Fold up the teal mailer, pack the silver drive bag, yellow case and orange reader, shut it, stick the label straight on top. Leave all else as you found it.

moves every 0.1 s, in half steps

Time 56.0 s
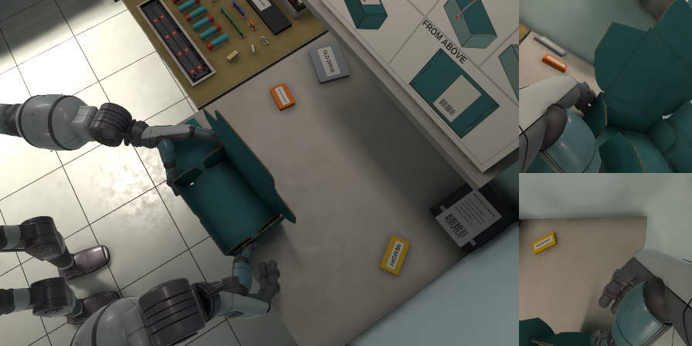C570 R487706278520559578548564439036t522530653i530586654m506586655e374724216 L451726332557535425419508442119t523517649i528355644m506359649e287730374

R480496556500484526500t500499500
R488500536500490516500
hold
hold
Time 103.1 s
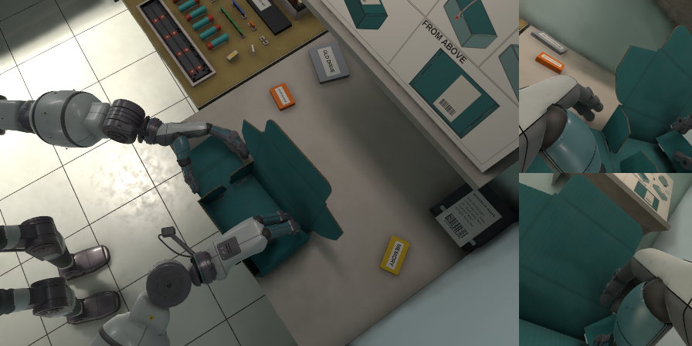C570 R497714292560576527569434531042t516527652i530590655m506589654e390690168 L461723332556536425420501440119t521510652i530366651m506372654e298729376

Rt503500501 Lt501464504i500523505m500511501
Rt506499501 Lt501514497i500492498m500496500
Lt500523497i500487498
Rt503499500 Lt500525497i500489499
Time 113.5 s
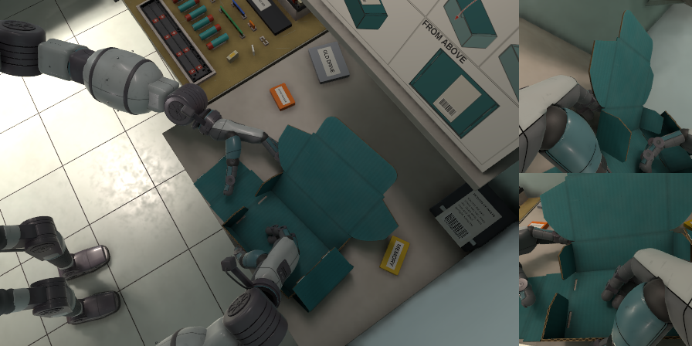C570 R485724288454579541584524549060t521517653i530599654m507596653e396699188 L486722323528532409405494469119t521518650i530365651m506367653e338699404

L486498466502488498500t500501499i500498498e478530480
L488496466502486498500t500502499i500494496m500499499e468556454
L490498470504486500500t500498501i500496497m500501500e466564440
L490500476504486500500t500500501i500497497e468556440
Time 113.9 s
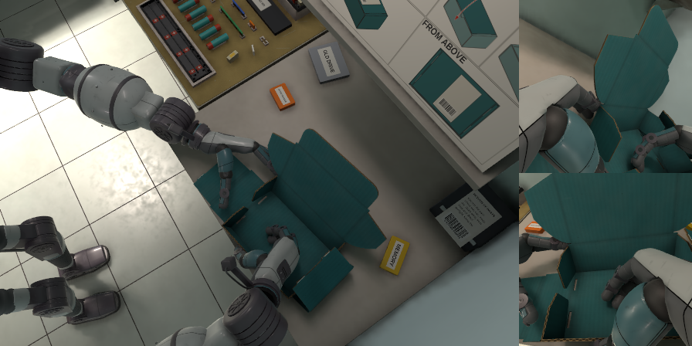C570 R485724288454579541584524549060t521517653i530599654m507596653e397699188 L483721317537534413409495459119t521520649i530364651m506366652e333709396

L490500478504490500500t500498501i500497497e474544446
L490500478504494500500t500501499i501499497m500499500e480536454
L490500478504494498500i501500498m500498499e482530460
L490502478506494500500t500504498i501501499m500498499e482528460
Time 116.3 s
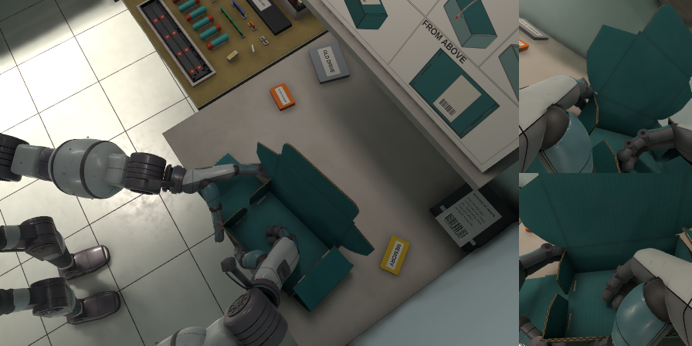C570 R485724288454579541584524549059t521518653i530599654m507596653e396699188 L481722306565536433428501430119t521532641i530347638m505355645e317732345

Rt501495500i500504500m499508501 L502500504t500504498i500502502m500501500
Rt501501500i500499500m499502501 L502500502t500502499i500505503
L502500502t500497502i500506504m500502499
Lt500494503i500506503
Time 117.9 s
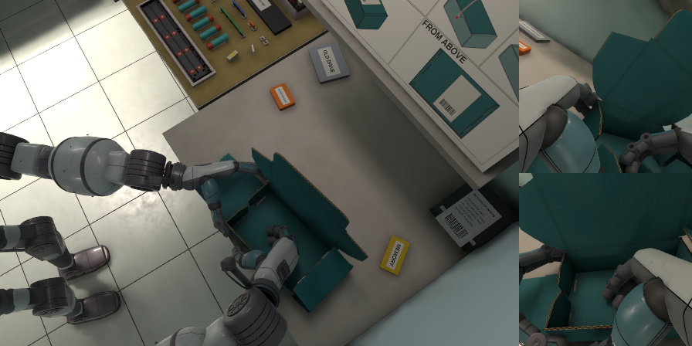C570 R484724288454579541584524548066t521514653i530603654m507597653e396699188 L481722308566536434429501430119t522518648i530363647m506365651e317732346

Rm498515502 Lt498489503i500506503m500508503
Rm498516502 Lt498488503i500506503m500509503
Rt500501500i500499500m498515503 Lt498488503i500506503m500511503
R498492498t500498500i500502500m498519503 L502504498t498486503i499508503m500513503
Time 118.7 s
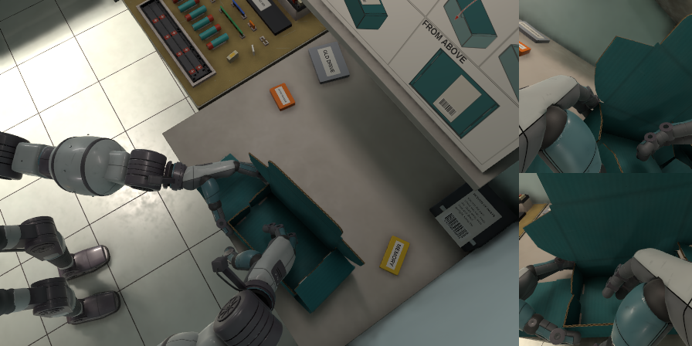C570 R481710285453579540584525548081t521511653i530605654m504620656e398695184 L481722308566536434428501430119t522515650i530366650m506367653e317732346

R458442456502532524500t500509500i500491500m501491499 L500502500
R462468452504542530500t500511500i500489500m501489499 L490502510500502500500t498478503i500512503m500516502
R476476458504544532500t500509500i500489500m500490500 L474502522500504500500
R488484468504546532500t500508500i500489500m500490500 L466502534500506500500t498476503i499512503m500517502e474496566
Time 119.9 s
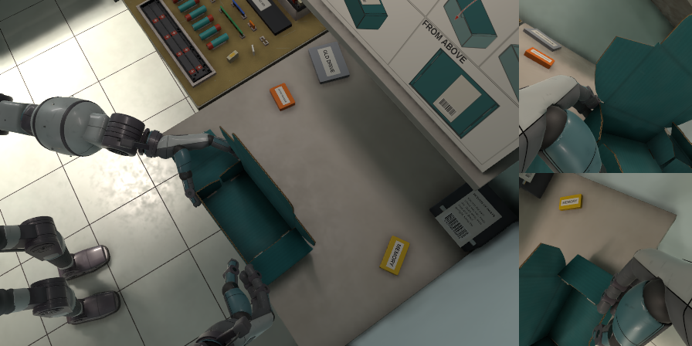C570 R480698269481546587560575473020t522538653i530575655m506582655e384699171 L463722325557536426421501439119t522515650i530367650m506367653e301727378

R520514482504548528500t501510497i500494498m500499499 L464502534500506500500
R518518484504544526500t500501500i501500500m500498500 L464502534500508500500e472468572
R522522488502538522500t500498501i500501500m500499500 L464502534500508500500e472466574
R524528498502526516500t500503499i500497499m500496499 L476502526
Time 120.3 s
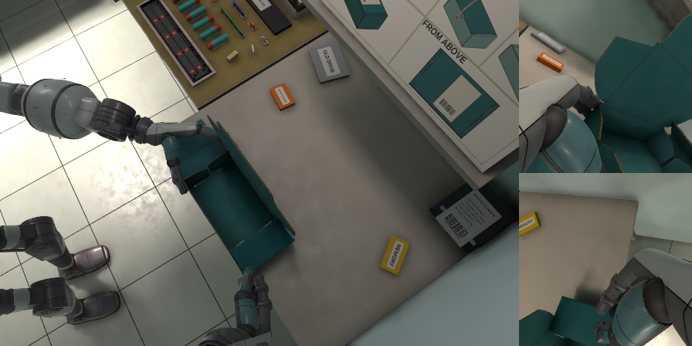C570 R484701266500542591536585461013t522543652i530573654m506579654e382702174 L456722331554536424418502442119t523514650i530366650m506367653e295722391

R524536510t499498501i500501501m500499500 L490502510
R520540520t499500500m500497500
R516540524t500504499i500499500m500499500 Lt497469503m500522502
R512540528t500499500i500501500m500499500
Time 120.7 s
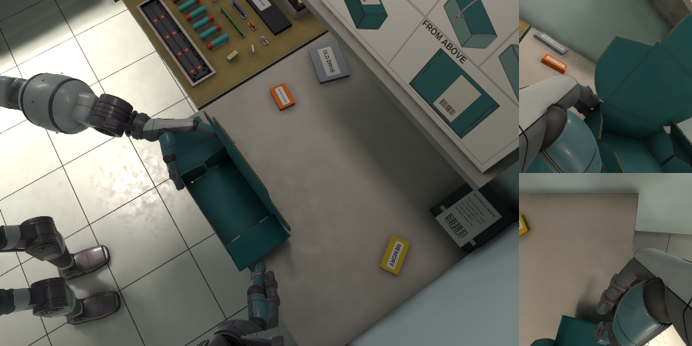C570 R489709268505541591528587459013t521541653i530574655m506576654e383704179 L453722333553536424418502443119t523513651i530365650m506365653e293721393

R510540532t500499501m500499501 Lt496475502i499514504m500518502
R506530522m500499500 Lt496483502i500509503m500516503
R502512508 Lt495491500i500505502m500514503
R500502500 Lt495498499i500504502m500512503
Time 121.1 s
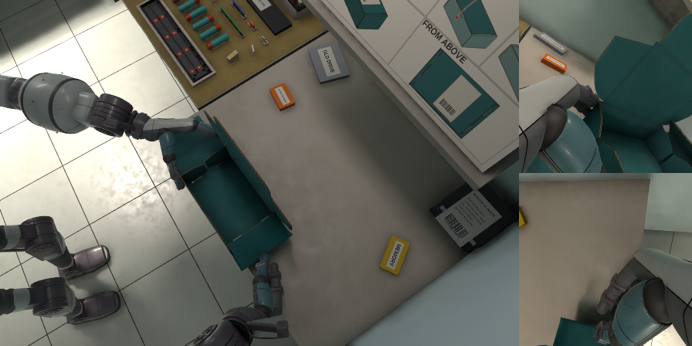C570 R491716273505541591528587459013t521541654i530574655m506575654e384706183 L453722333553536423418501443119t523512652i530363649m506363653e293721393

Lt495501498i500503501m500511502
Lt496502498i500502501m500508501
R500500504 Lt499499500i500501500m500502500
R500500510 Lt501497502i500498500m500498500
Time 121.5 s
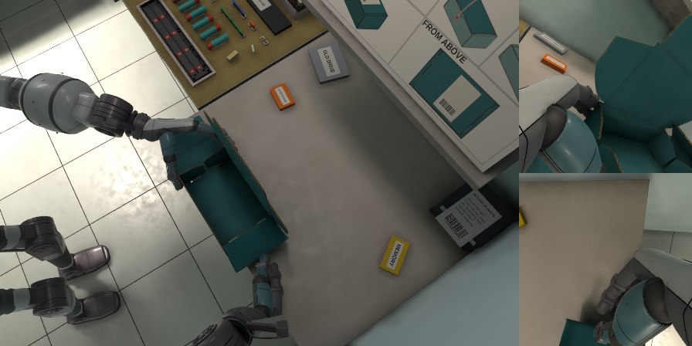C570 R491716274505541591528587459013t521541654i530574655m506574654e384706183 L453722333553536424418501443119t522516649i530364649m507366653e294721393

R500502512 Lt501497502i500498499m500497500
R500502514500498500500 Lt500497501i500498499m500498499
R500502514 Lt500497500i500499499m500498499
R500502512 Lt499499499i500499498m500498498
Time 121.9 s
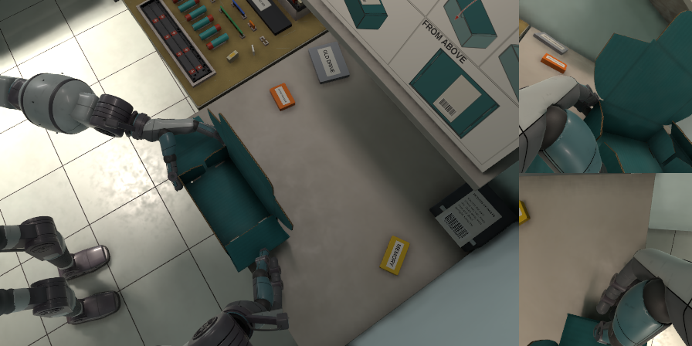C570 R491716276505541591529587459013t521541654i530574655m506574654e385707185 L453722333553536423418501443119t523517650i530359648m507362653e294721393

R500502508 Lt499501498i500498497m500496497
hold
hold
L500500500t499502499i499498498m499501498
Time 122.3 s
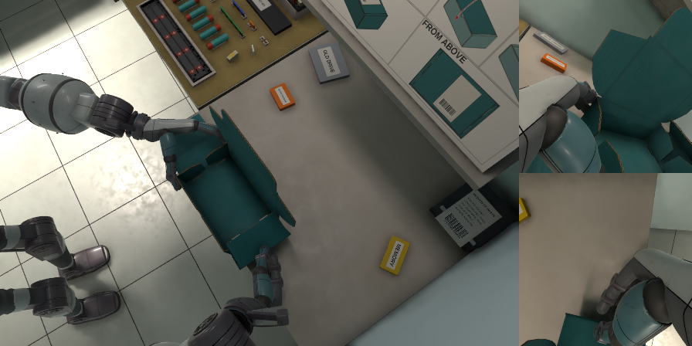C570 R491716278505541591529587459013t521541654i530574655m506574654e385707185 L453722333553536423418501443119t522518648i530356644m507357649e294721393

Lt499501500i499501500m499506501
Lt499499501i500503502m499507502
Lm500505502
L498500500t500495502m500503501
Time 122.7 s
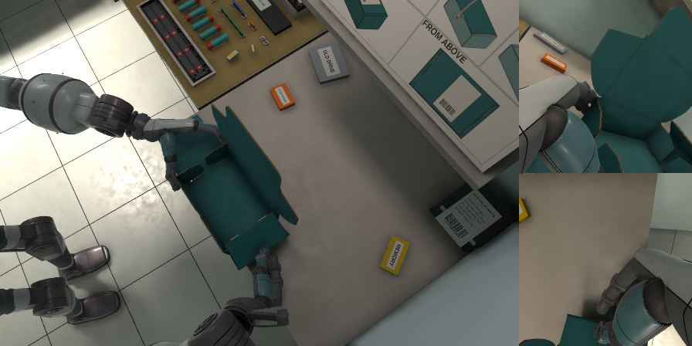C570 R491716278505541591529587459013t521541654i530574655m506574654e385707185 L453722333553536423418501443119t522522647i530356644m506361650e294721393

hold
hold
L500500500500502500500
hold
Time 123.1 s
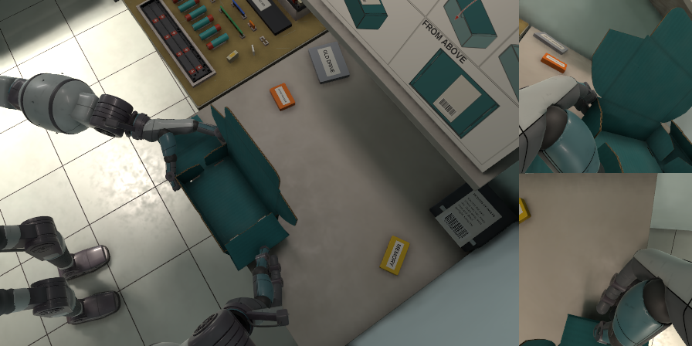C570 R491716278505541591529587459013t521541654i530574655m506574654e385707185 L453722333553536423417501444119t522521647i530356644m506361650e294721394

R498498502498498500500 Lt499495502
R490492508496498498500 Lt499492503i500503501m500503501
R480486518494500496500
R476484526492500494500 Li500503501
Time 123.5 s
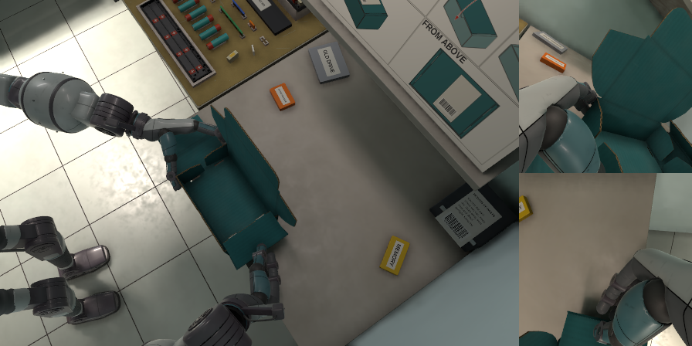C570 R489715279504543590530586458013t521541654i530574655m506574654e385707185 L453722333553536423417501444119t522519648i530357645m506361650e294720394

R478484530490498494500 Lm500503501
R478488534488498494500m500500501 Lm500504501
R478494534488498494500 Li500502501
R486500522492498496500
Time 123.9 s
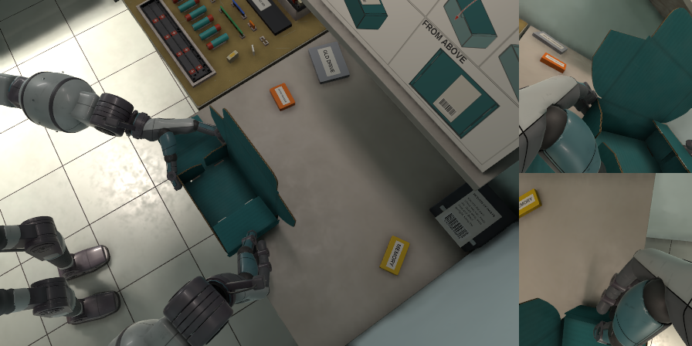C570 R484712286506551586535580450013t521541654i530574655m506575655e387707187 L453722333553536423417501444119t522517649i530358645m506362651e294720394

hold
Lt499497501
Li500501501m500503501
R498500502500500500500m500501500 Lt499498500
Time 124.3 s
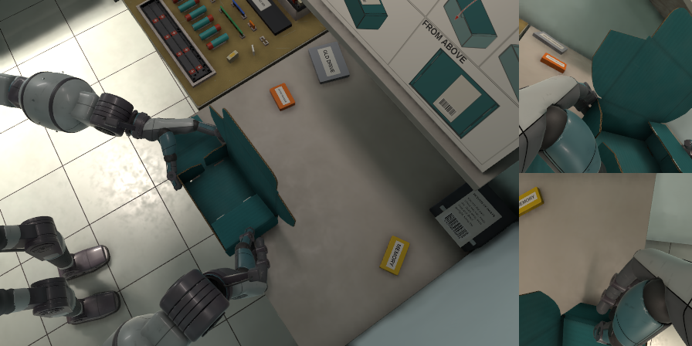C570 R483712287506552585536579450013t521541654i530574655m506575655e387707188 L453722333553536423417501444119t522517649i530358645m506362651e294720394

R496504504488500492500 Lt499499500i501500500m500502500
R496508508474498484500 Lt499500500
R496504510462498478500
R496500508456498476500m500500499
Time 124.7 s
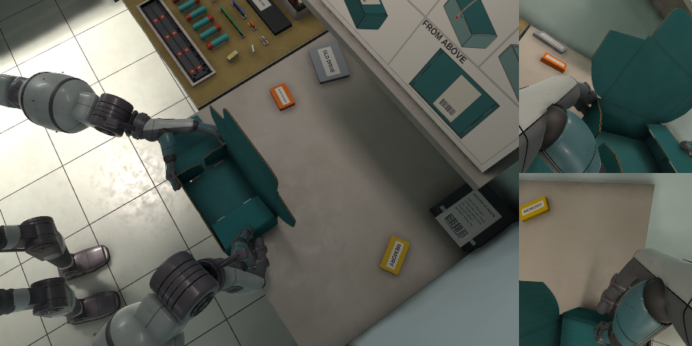C570 R483714287512565575544565438015t522540654i530574655m506575655e390705188 L453722333553536423417501444119t522520648i530357645m506362650e294720394

R496502508458496476500t500501499 L500500500500500500500t500496501
R498510506464496480500t499502499
R500512504478498488500t499503499 L502500500
Rt498504499 Lt499495502i500502501
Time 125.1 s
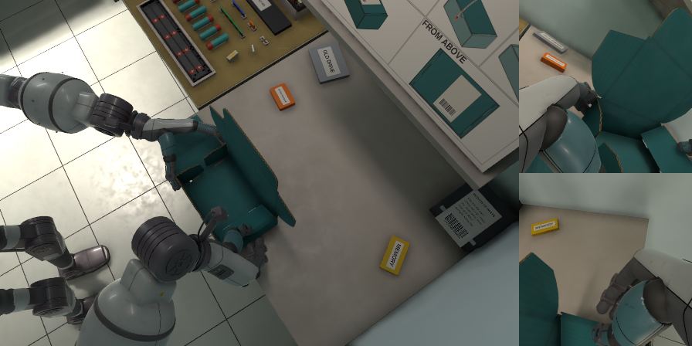C570 R482714288521579558553541426016t523539654i530574655m506575654e395702189 L453722333553536423417501444119t522519648i530357645m506361650e294720394

Rt497505499 Lt499493502i500503501m501503501
Lt499492502
Lt500493502
Rt496504499 Lt500495502m501503501
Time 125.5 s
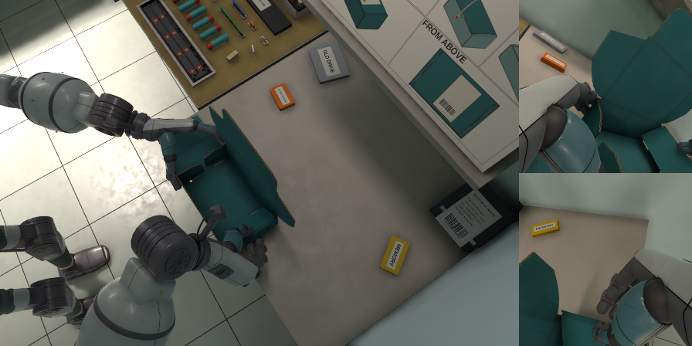C570 R482714288521579558553541425014t523540653i530574655m506575654e395702189 L453722333553536423417501444119t522517649i530359645m506362650e294720394

Li500502501m500504501
Rt495504499
R500512508502502504500
R500510512506502506500t495501500i500503500m500502501 Lt500496501i500501501m501503501
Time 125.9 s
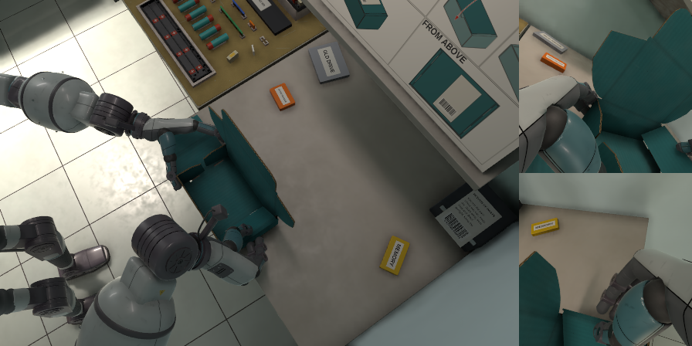C570 R482714289520578559552543426013t521542653i530574655m506576654e395702190 L453722333553536423417501444119t522517649i530359645m506362651e294720394

R500504514t496496500i500507500m500506501 Lt499498500
R498492514504500502500t498491500i500510500m500510500 Li499500500m501502500
R494486516504500502500t499488500i500509500m500511500e506496506 Lt499499500
R492486514t502491500m500508499 Lt500499500i500499500
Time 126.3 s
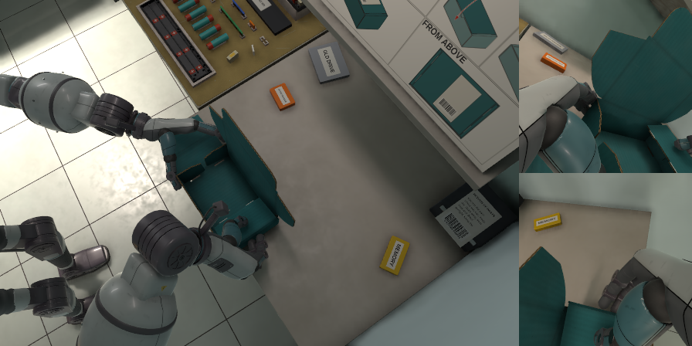C570 R481712292519577561551546427034t518532653i530585655m506588655e395702192 L453722333553536423417501444119t522519648i529358645m506362650e294720394

R494496512486500492500t503496500m500505499 Lt500498501
R494510512470498484500m500501499 Lt500496502i501501501m500502501
R494516514462498480500m500499500 Lt500496502
R494522512462498480500m500497500
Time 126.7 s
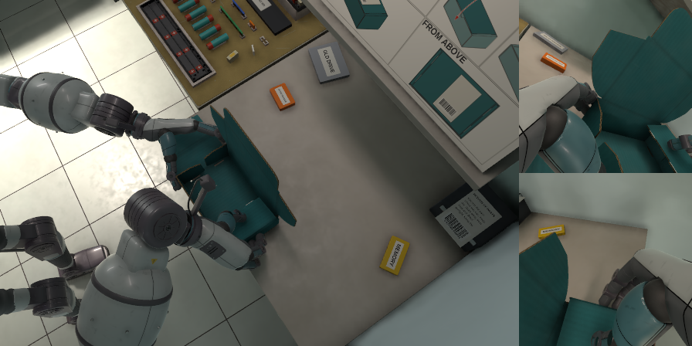C570 R481714293528585544555523420038t521530653i530587655m506590654e399701195 L453722333553536423417501444119t522519648i530357645m506361651e294720394

R494528510468498482500m500496501e518492518 Lt500498500i500501500
R496532506476500486500t501503499i500497499m500501500 Lt499499500
R498534504484500492500t501507499i500494499m500501500
R498532502490500496500t501510498i500493498m500500499 Lt499497501m500502500
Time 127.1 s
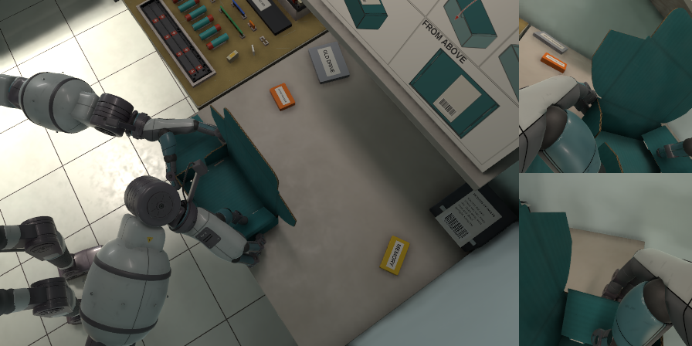C570 R480721294535589530557505418033t522534652i530584654m506589654e401700198 L453722333553536423417501444119t522520648i530357645m506361651e294720394

R500520500t501515497i499490498m500496499 Lt500494502i500502501
R502508498t501520494i499486496m500493498
R502502496t501519494i499484496m500493498
R502502496t501516494i500483495m500494498 Lt500493502i500503501m501503501
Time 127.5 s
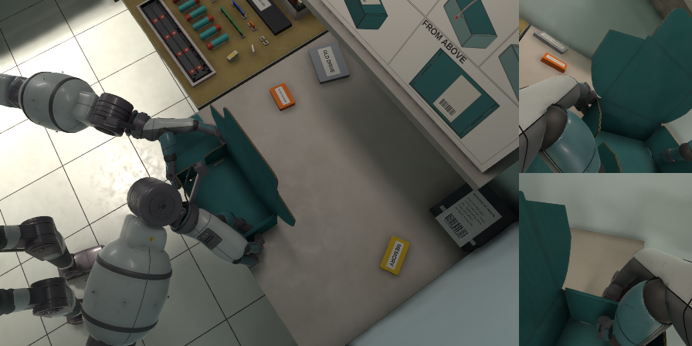C570 R481723293536589528557503418008t522551648i529576652m506582652e401701198 L453722333553536423417501444119t521519648i530357645m506361650e294720394

R502500498t501512495i500483494 Lt501492502i500504501m501504501
R502498498i500485494m500498499
R502498496t501516494i500481493m500493499 Li500503502m500504501
R502500496t501517494i500481493
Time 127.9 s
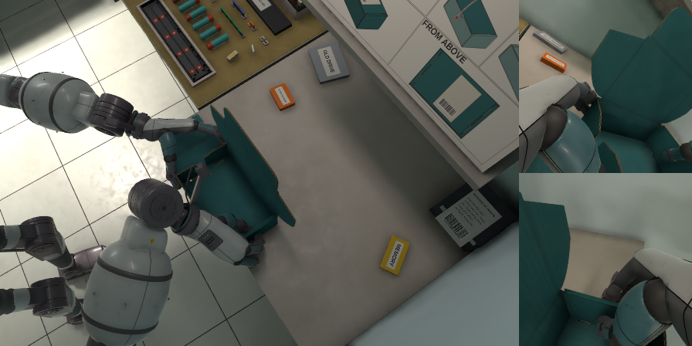C570 R481723293536589528557503418006t522551648i530574652m506578651e400701198 L453722333553536423417501444119t522518648i530358645m506361650e294720394

R502500496t501518493i500480493m500494499 Lt500493502
R502500496t501520492i499479492m500495499
R504500496t501521492i499479492m500495499
Rt501522492i498479492m501495499 Lt499495502
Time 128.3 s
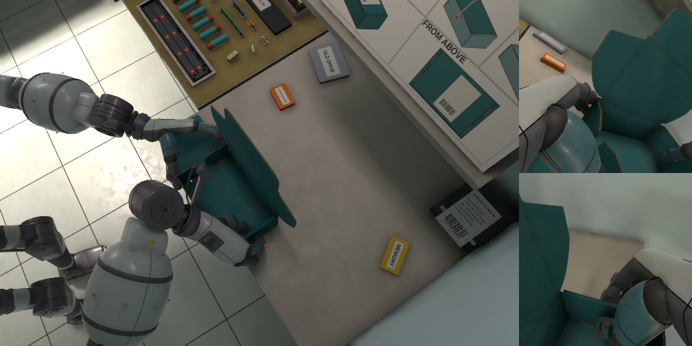C570 R482723292536589529557504418004t522549650i531573653m506574651e400700197 L453722333553536423417501444119t522518648i530357645m506361650e294721394

R502502498502498500500t502523491i499479492
R502502498t502524490i499478491m500494498 Li500503501
R502502498502500502500 Lt499496502m500503501
Lt499496501i500501500m500502500
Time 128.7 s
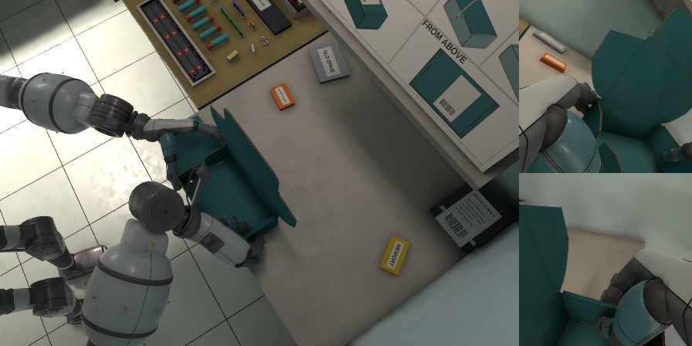C570 R482722292535589530557505418004t522549650i530572653m506574652e400700197 L453722333553536423417501444119t522519648i530358645m506361651e294721394

Lt499497500
Rt501525490i499478491m501493497
Lt499497501
R500504498494500496500 Lt499494502i500503501m500503501
R498506498488498492500e508492500 Lt500489503i500506502m500505501
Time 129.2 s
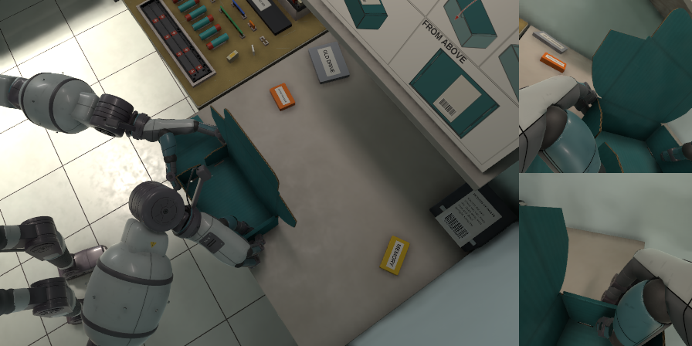C570 R482722292536589529557503418003t522549651i529572654m506573652e400700197 L453722333553536423417501444119t522519648i530357645m506361650e294720394

R498508500484498492500 Lt500477505i500512504m500509502
R498510500482500492500 Lt500464505i500520506m500514502
Lt500466505m500514502
R500510498496500498500 Lm500514502
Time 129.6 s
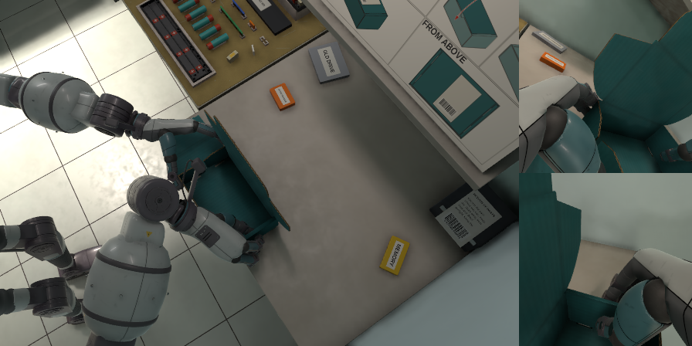C570 R481722292541589520557492418003t522550651i529573654m506573652e402699199 L453722333552536423417501444119t522512650i530364647m506363651e294720394

hold
hold
hold
hold
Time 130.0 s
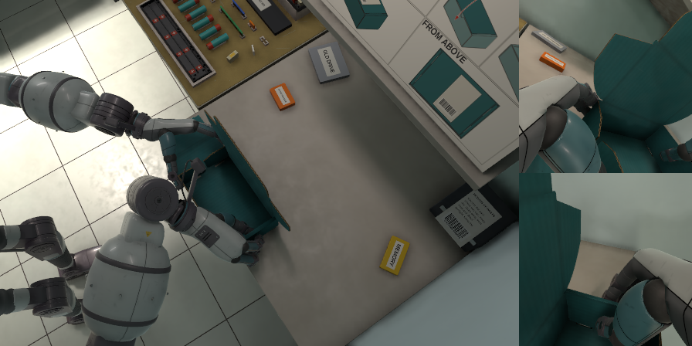C570 R481722292542589520557491418003t522550651i529573654m506573652e402699199 L453722333552536422417501445119t522512651i530364647m506363651e294720395

R500512498488500496500t500524490i500477490m500493496
R500512500480502492500
R500514502476502490500
R500514502478500490500
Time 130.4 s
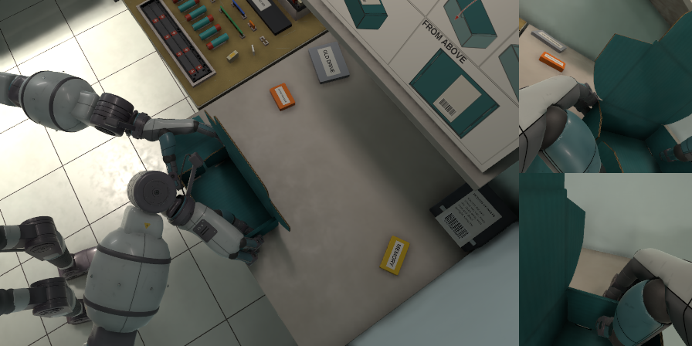C570 R481723292547588510555479419003t522550651i529573654m506573651e404699202 L453722333552536422417501445119t522512651i530364647m506363651e294720395

R500514500484500492500t499522490i500476489e508494508
hold
R502512496
Rt499521492i502474489m500492496 Lt500473503i499513504
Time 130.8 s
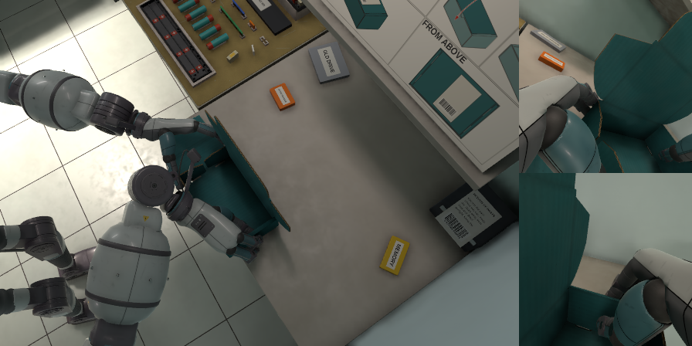C570 R481723292550586504555472421002t522551650i526574654m506573651e405698203 L453722333551536422416501445119t522511651i530363647m506362651e294719396

Rt498518493i503478491m500493496 Lt500481502i499509503m500512502
R500514498t497511496i504482493m501495497 Lt500485502i499507503m500511502
R500514502t496507498i505484495m501496498 Lt500487502i499506502m500510502
R502514504t496505499i502487496m501497499 Lt500490501i500505502
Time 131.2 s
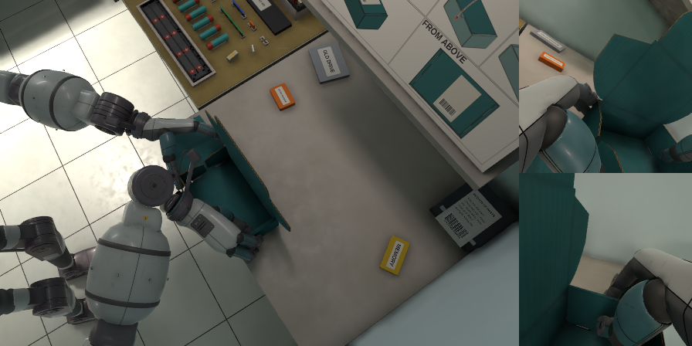C570 R481723292550586504554472421003t523550650i529574654m506573651e405698203 L453722333551536422416501445119t522511651i529362647m506362651e294719396

Rt496504499i501489496m500498499 Lt500492501i500504501m501509501
Ri500491497 Lt500481503i500511504m501513502
Rt497504498i500492497m500500499 Lt500472503i500516505m501516502
Rt497503499m500501500 Lt500478503i500512504m500512502
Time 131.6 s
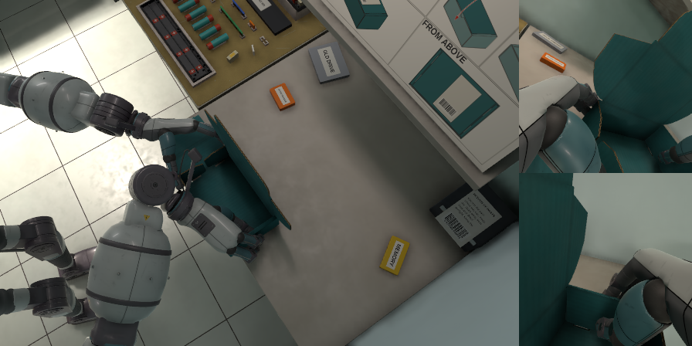C570 R482723292550586504554472421005t522548651i530574654m506573651e405698204 L453722333553536423417501444119t522512651i530363647m506363651e294720395

Ri500491497 Lt500492502i500503501m500503501
Lt500501500i500498499m500499500
Rt498503499i500492498m500502502 Lm500499499
hold
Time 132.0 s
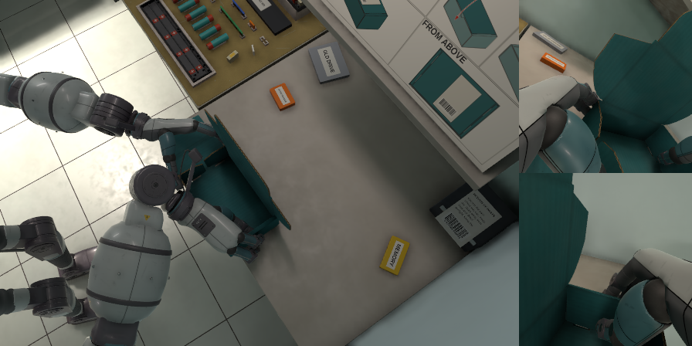C570 R482724292550586504554472421006t521547651i531574654m506574652e405698204 L453722333553536423417501444119t522515650i530361646m506361651e294720394

Lt500498500
hold
Rm500499500 Lt500496500
Lt500496501
Lt500495501
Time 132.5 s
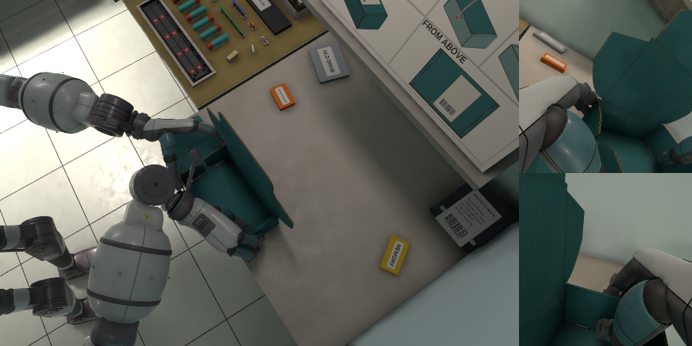C570 R482724292550587504554472421007t521547651i531574654m506575653e405698204 L453722333553536423417501444119t522515649i530360646m506361650e294720394

Lt500503500i500497499m500502501
Rt499507498i499489496m500499499 Lt500500501i500499500m500504501
Rt501518494i499482493m500495498 Lt500496501i500502501
Rt503527489i498476490m500492497 Li500503501m500503500
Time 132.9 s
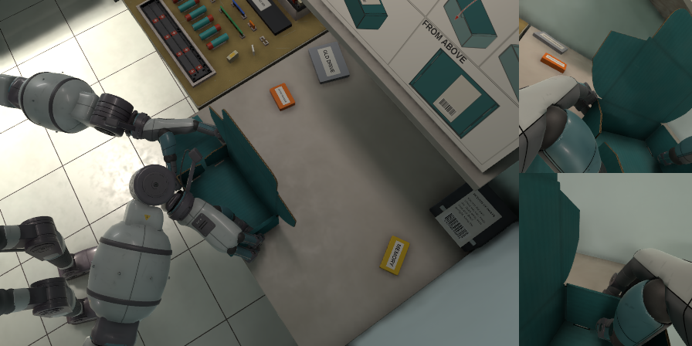C570 R482724292550587504554472421004t521548651i531573654m506573652e405698204 L453722333553536423417501444119t522517649i530358645m506361650e294720394

Lt500495501
Rt502527488i498475489 Lm500503501
R500512500i500474489m500493497 Lt499494502i500503501m500504501
R500516500 Lt499488504i500506503m500506502
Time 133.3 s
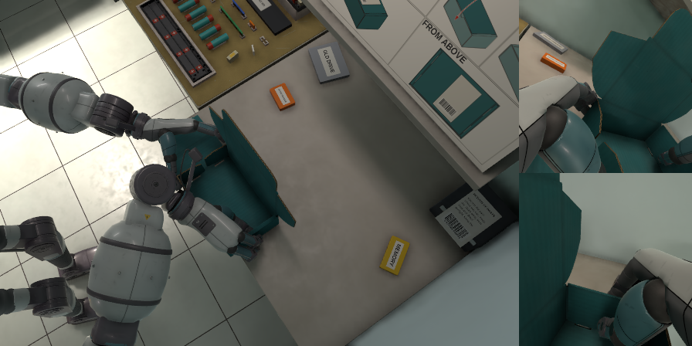C570 R482724293550586504554472421003t520550651i526573654m506572652e405698204 L453722333553536423417501444119t522517649i529359645m506362650e294720394

R500520500t504526489i504473489 Lt500476505i500513505m500510502
R502522500 Lt501464505i500520506m500514502
R504524500 Li500518505m500514502
Rt506529487i504476491
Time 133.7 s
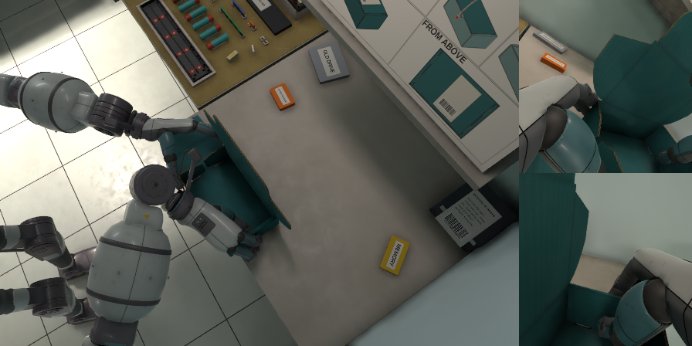C570 R482724293551586504554472421003t520550651i525573654m506573652e405699204 L453722333553536423417501444119t522512651i529363647m506363651e294720394

Lm500515502
hold
hold
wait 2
R504520500
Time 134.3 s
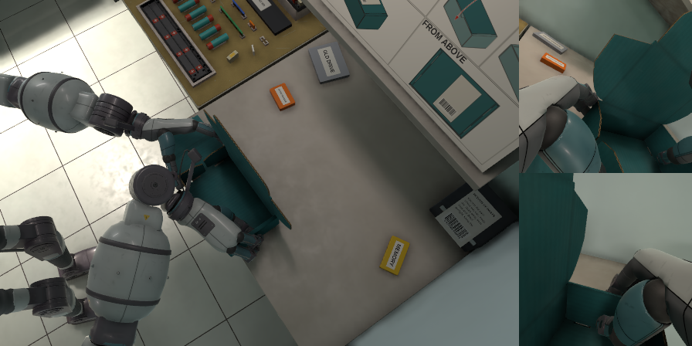C570 R481724293551586504554472421002t522551651i528575655m506573653e405699204 L453722333553536423417501444119t522512651i529363647m506363651e294720394

L506504502
L508504502
hold
hold
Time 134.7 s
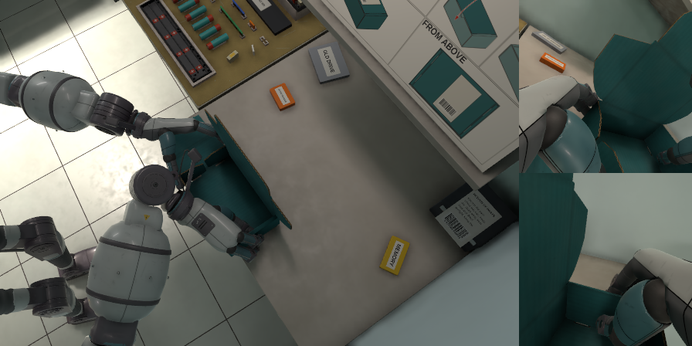C570 R481724293551586504554472421002t522551651i529575655m506574653e405699204 L453722333552535422417501445119t522512651i530363647m506363651e294720395

hold
R502514500t502515494i500485495m500496498 Lt500472503i500515504m501514502
R502510500t500501500i500499500m500499500 Lt499478503i500511503m501512502
Rt500499500i500501500m500501500 Lt499482503i500509503m500510502
R500510500500500502500 Lt499485502i500507502
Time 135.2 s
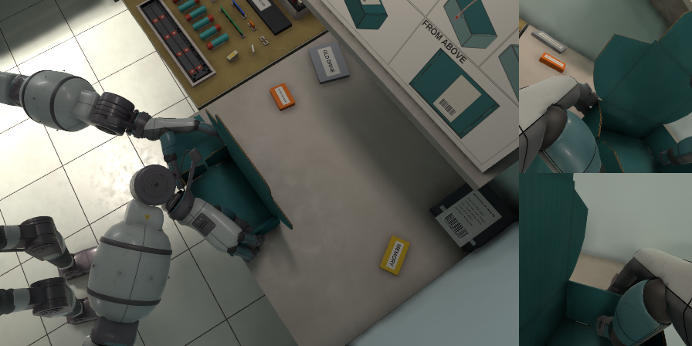C570 R482725293550586504554472421005t523550651i529577656m506575653e405699204 L453722333552536422417501445119t522512651i530363647m506362651e294719395

R500508500t499499500 Lt499482503i499510503m500511502
Ri500500499m500501500 Lt499471503i499516504m500515502
Rt499496500i500503500m500504500 Lt500469503i499517505
Rt499487501i500506499m500509500 Lt500467504i499518506m500516503
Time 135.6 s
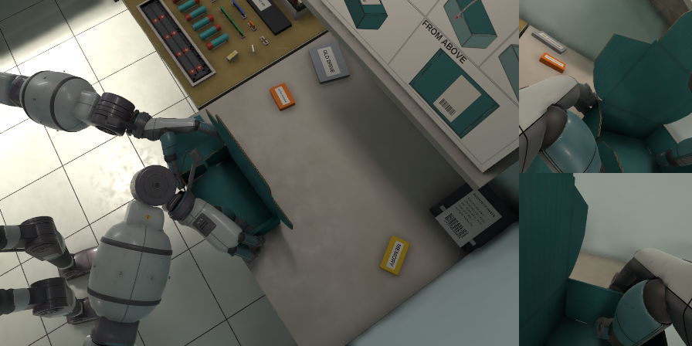C570 R481725293550587504555472421011t522547651i529579655m506578653e404699204 L454722333552536423417501444119t522512651i530363647m506363651e294720395

Rt499484502i501505499m500508501
Ri501502499m500504501
Rt500496501i501499500m500499501
hold
Rm500498500
hold
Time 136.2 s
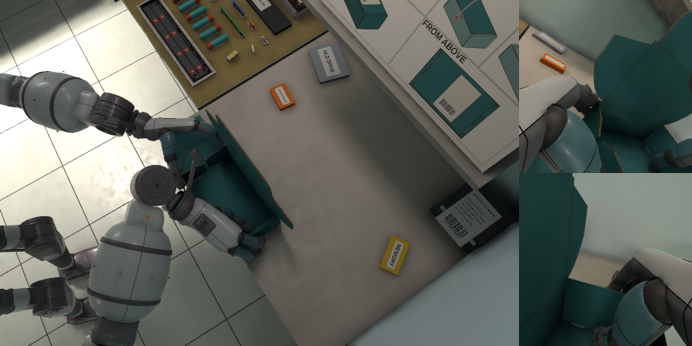C570 R481725293550587504555472421026t522535653i530581654m506582654e404699204 L454722333553536423417501444119t522512651i530363648m506363651e294720394

Rt499499500m500499500
R502504502
hold
Rt499498501
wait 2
R496498494522496496500e484504464 Lt499483503i500509503m500508502
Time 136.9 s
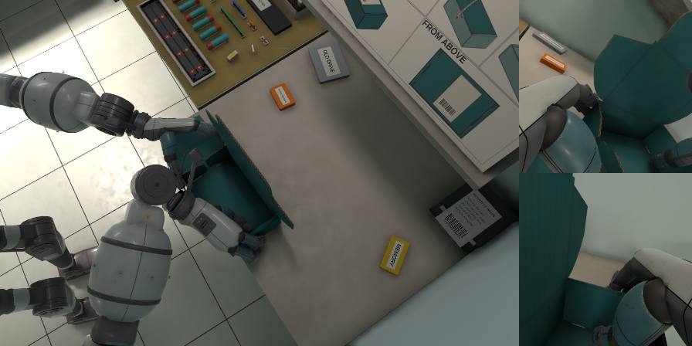C570 R482725293550587504555472421025t522536653i530581654m506581654e404699204 L454722333553536423417501444119t522512651i530363648m506363651e294720394

R492492488544494492500t499497501 Lt499500500i500500501m500501500
R488488484552492490500t500499500 Lt500501500i500499500m500499500
R490486486550494490500t500502499i500499500m500499500e452504426 Li499500499m500499499
R494492492534496496500i500499500m500496500 Lt500499500i499500499
